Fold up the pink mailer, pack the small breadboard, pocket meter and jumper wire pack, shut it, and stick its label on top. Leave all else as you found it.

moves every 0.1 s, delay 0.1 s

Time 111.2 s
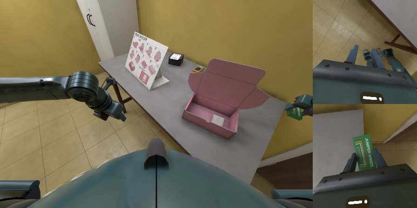C548 R680606337531587539578500437048e633539249 L459594317511597524591500459039e381533284 E500548

hold
R485497491497499502500 B500500500
R468494483494498504500
R454491475492498506500
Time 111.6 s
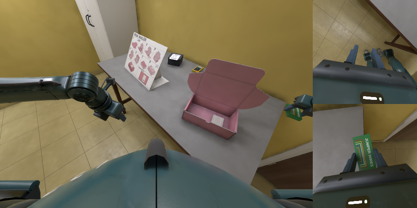C548 R674605333529589536578500438048e634538245 L459594317511597524591500459039e381533284 E500548

R447491471490497507500
R443491469489497508500
R442490469489497508500
R443490469489497508500
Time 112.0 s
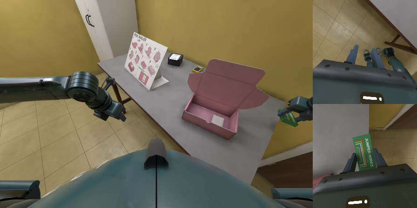C548 R651602321518595524581499441048e634536234 L459594317511597524591500459039e381533284 E500548

R443490469489497508500
R442490469489497508500
R442489470489497508500
R441486476490497507500
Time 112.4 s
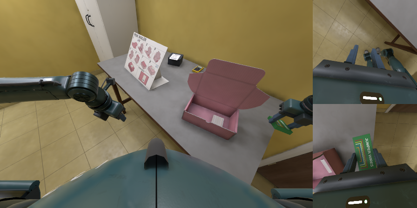C548 R627597309507599510584500445048e634535229 L459594317511597524591500459039e381533284 E500548

R440483485491498506500
R441479499493498505500
R444477512
R448482526503500499500
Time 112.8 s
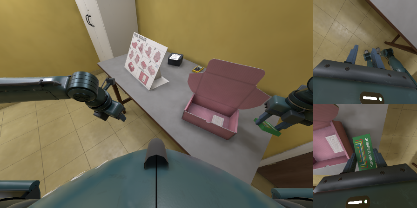C548 R603589307501600501585500447048e634536238 L459594317511597524591500459039e381533284 E500548

R452491535509500494500e495500550 Le500500499
R458508541517500489500e493501547
R465524542523499486500e490504544
R475540535522499488500
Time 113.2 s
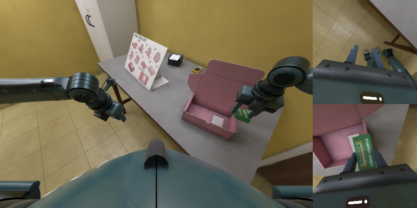C548 R586592323515597521585499447048e631537258 L459595317511597524591500459039e381534284 E500548

R485547527517499491500
R494551515509500496500
R499549506
R502538500501500500500
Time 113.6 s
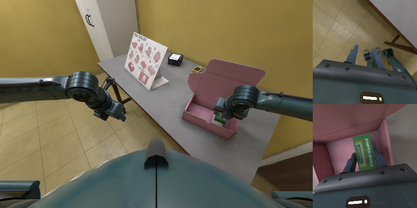C548 R581611331522591536585500447048e628544267 L459594317511596524591500459039e381534284 E500548

R502525499500499500514
R501512499500500500500
hold
hold
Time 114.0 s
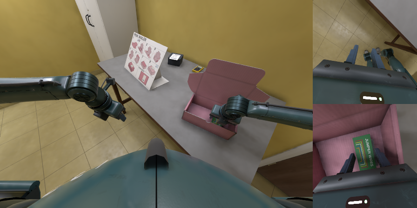C548 R582618330522591536585500447062e627546268 L459594317511596524591500459039e381534284 E500548

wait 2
R500497500
R500485500
R500469500500500500527e503488496
R502456500e504482494
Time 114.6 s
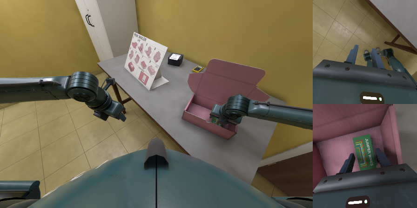C548 R582614330522591536585500447062e628544266 L459594317511597524591500459039e381534284 E500548

R505451498500500500531
R519456493
R534466487
R545474483
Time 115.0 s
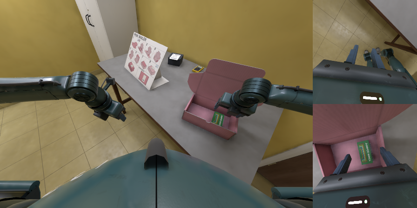C548 R587595328522591536585500447094e632538256 L459594317511596524591500459039e381534284 E500548

R548478482
R548479482
R548480482499500500500
R549480482
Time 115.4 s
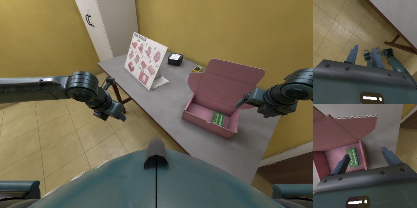C548 R607585321522591536585501448095e634536235 L459594317511596524591500459039e381534284 E500548

R549480482
R549480482
R549480483e494503473
R549480485499503500500e496504481
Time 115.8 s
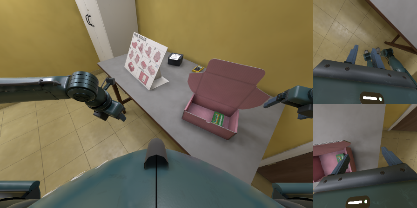C548 R627577314522591536585501448095e632536220 L459594317511596524591500459039e381534284 E500548

R550480488499505500500e498503490
R551480491499507500500e499502498
R552480493499508501500
R552480496499511501500
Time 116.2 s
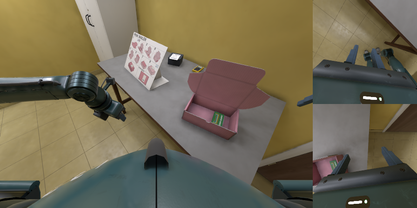C548 R648569309524591534581501441095e632538218 L459594317511596524591500459039e381534284 E500548

R552480498498512501500
R551480500498513500500
R549481500498513500500
R541485500499511500500
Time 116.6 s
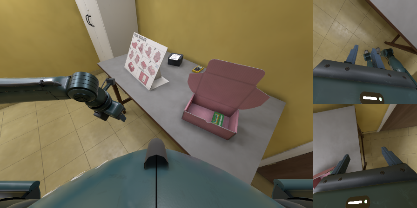C548 R670560308527592527570501429095e634536227 L459594317511596524591500459039e381534284 E500548

R531489501499508500500
R518493501500505500500
hold
R501499500500501499500
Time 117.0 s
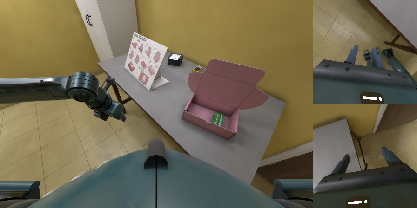C548 R681556308528593524563501422095e634535233 L459594317511597524591500459039e381534284 E500548

hold
hold
B501501500
B506503501
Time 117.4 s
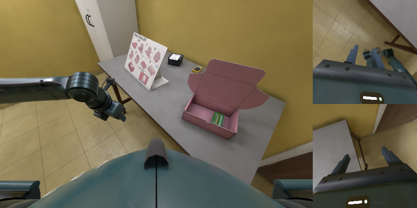C548 R681556308529593524562500422095e634535233 L459594317511596524591500459039e381534284 E500548

B512507502
B519511503
B526515504
B532519505
